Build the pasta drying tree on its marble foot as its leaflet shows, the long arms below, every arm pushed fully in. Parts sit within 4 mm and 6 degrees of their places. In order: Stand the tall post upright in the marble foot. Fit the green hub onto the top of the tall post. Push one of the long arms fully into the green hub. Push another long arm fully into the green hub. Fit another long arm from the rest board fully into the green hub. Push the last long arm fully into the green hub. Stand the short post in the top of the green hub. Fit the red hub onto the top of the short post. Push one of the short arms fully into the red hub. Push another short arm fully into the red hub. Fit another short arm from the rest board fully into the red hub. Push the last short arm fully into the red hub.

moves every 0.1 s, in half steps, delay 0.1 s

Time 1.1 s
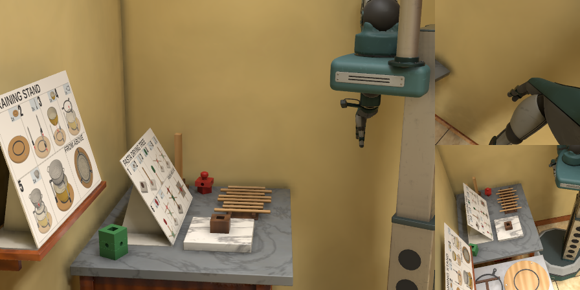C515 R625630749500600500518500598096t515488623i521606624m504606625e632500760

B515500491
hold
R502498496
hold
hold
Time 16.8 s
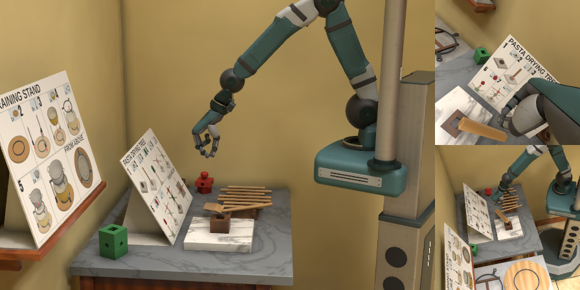C515 R497627693521598497403521512000t516540622i517554623m507545562e581512687

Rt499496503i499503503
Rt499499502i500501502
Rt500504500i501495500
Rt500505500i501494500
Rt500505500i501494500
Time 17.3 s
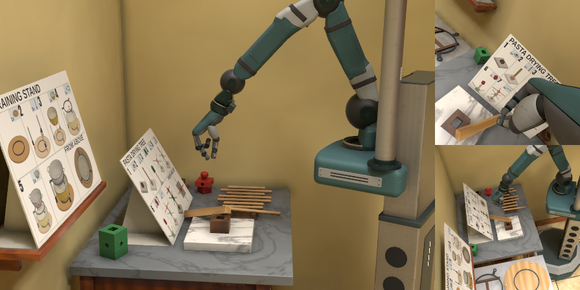C515 R497628693521598497403521512000t515539624i516555626m506544574e580512687

Rt500503500i500497499
Rt500505499i501493498m500500499
R502506499502496503500t500502499i500496499
R501516497506488510500t500492500i499507501
R503530493512478516500t500481500i499520500m500500501
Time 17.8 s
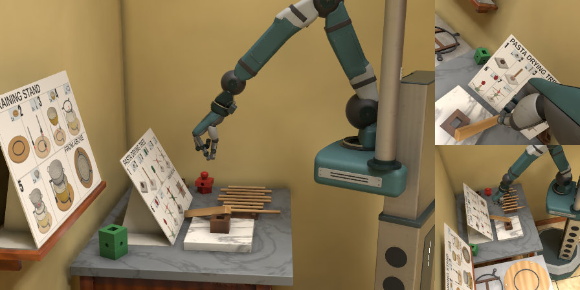C515 R497629693519598499402519510000t515540625i516552626m506544573e580512687

R509544492518468522500t500479500i499523501
R518556491525462525500i499520499
R525566491529460527500i499509499
R531572493531460528500
R534574493533462527500
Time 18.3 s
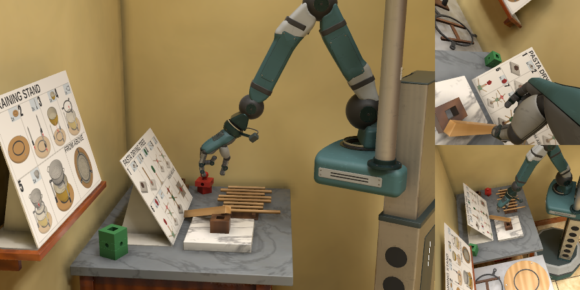C515 R500643692494597522402498480027t515519625i515577626m506544574e576514687

R533570496534466524500t500499500
R531562497532470520500
R527550498524478516500
R519534500516486511500
R512520500511492507500
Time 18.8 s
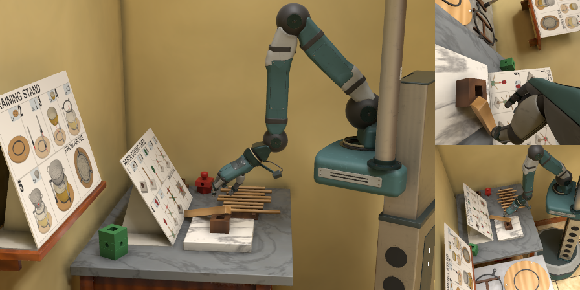C515 R508660692467584542413490451028t515518625i515577626m506544574e555528687

hold
R502502499
R500500500500500500500
hold
R501506497500500507500
R502516492501498521500
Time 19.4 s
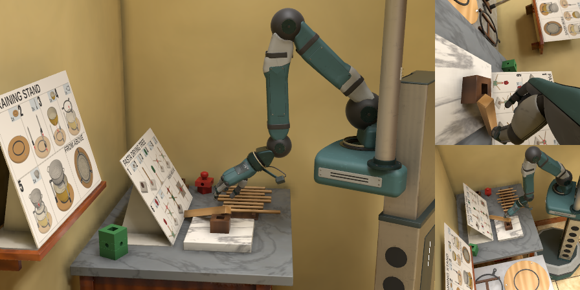C515 R508661692464583544414490449028t515518625i515577626m506544574e552531687

R504526488503496531500
R505532485502494534500
R504534483503494531500
R504534483501494525500
R502526487501496516500
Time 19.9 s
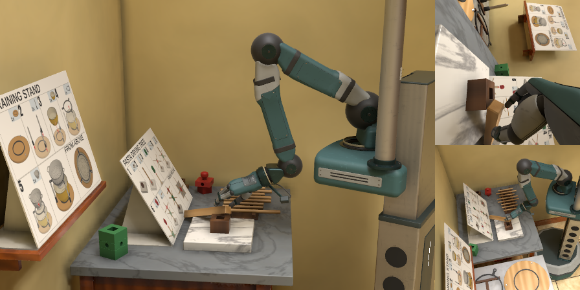C515 R508667689444571543421471446028t515517625i515577626m506544574e538549685

R501512494501498509500
hold
hold
hold
Rt500506500i500493500
hold
